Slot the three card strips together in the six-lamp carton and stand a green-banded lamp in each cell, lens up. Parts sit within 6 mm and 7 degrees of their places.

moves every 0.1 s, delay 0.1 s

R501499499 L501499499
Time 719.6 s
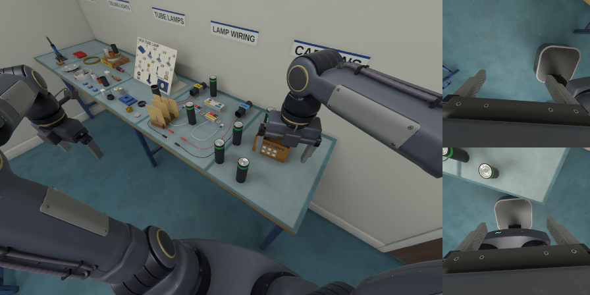C550 R540597324500600500597500475110e577535254 L392610335500600500597500475110e431535269

R501497498 L501496499
R500490498e500491500 L500490499e500491500
R500482499e500482500 L500482498e500482500
R500476499e500478500 L501476498e500478499
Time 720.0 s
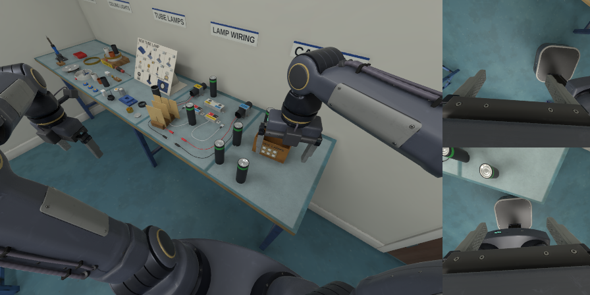C550 R540597324500600500597500475110e577535254 L392609335500600500597500475110e431535269

R501475498e500479500 L501474498e501479499
R501477498e500480499 L501476499e501479500
R501480499e500480500 L500479499e500480500
R500484499e500480500 L500484499e499480501
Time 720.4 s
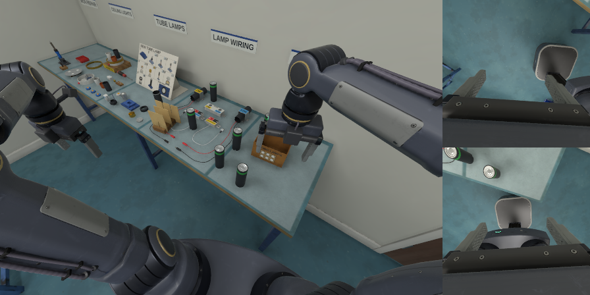C550 R540596324500600500597500475110e576535254 L392608335500600500597500475110e431535269

R500492499e500486500 L500492499e499486501
hold
hold
hold
